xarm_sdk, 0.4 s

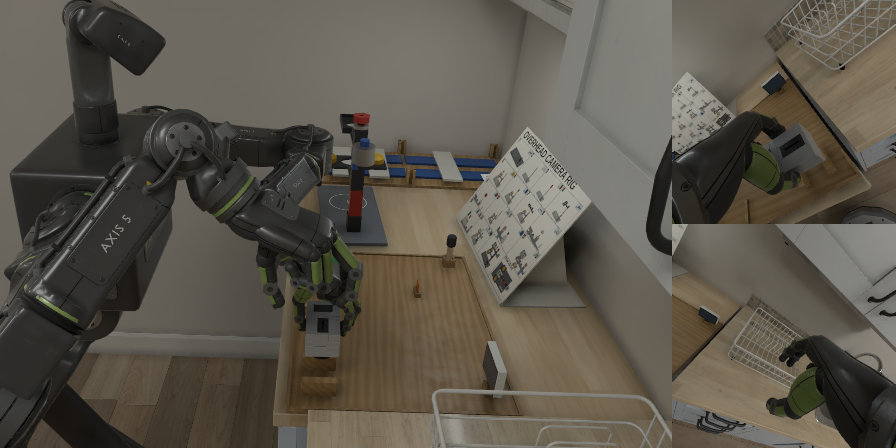R 367 -384 1252, 17 -2 -99, 98 -10 17, 59, tips 15 10 124, 24 84 125, 6 84 125, -10 41 66, -21 39 60. L 395 -109 1010, 0 0 -100, -100 2 0, 50, tips 15 -13 124, 24 -78 125, 6 -79 125, -10 -42 57, -22 -41 51. Base. Camera 361 -1005 1667, 4 89 -46, 100 -2 5
right.set_servo_cartesian([367.4, -383.8, 1252.0, 170.2, 0.0, 84.5])
right.set_gripper_position(524)
right.move_thumb(14.9, 9.5, 124.5)
right.move_index(24.2, 83.6, 125.5)
right.move_middle(6.3, 83.8, 125.1)
right.move_ring(-9.6, 40.6, 66.4)
right.move_little(-21.4, 39.2, 59.7)
left.set_servo_cartesian([395.0, -108.8, 1009.5, 179.9, -0.1, -91.0])
left.set_gripper_position(444)
left.move_thumb(14.8, -13.3, 124.4)
left.move_index(23.6, -78.4, 125.4)
left.move_middle(6.0, -78.5, 125.2)
left.move_ring(-10.2, -41.5, 56.7)
left.move_little(-21.8, -41.5, 51.1)
base.move(0.0, 0.0, 0.0)

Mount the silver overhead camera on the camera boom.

right.set_servo_cartesian([367.2, -383.7, 1252.0, 170.2, 0.1, 84.5])
right.set_gripper_position(528)
right.move_thumb(14.6, 9.3, 124.5)
right.move_index(24.2, 83.8, 125.5)
right.move_middle(6.3, 84.3, 125.1)
right.move_ring(-9.6, 40.7, 65.9)
right.move_little(-21.2, 39.2, 59.7)
left.set_servo_cartesian([390.2, -88.2, 1055.4, 180.0, -0.1, -91.0])
left.set_gripper_position(312)
left.move_thumb(17.0, -43.5, 117.7)
left.move_index(21.9, -61.8, 122.4)
left.move_middle(5.4, -64.0, 121.2)
left.move_ring(-10.2, -43.5, 55.7)
left.move_little(-21.4, -41.6, 50.6)
